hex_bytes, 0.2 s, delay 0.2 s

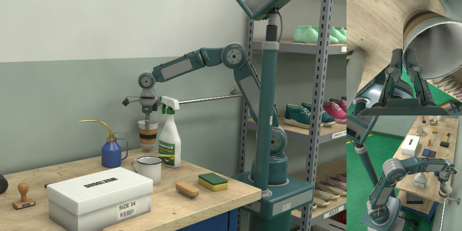R -96 427 1828, 1 99 12, 2 -12 99, 4. Base. Camera 551, 1 20 98, 100 -3 0

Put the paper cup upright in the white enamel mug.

83F72B6227FC83A661FFF800800800
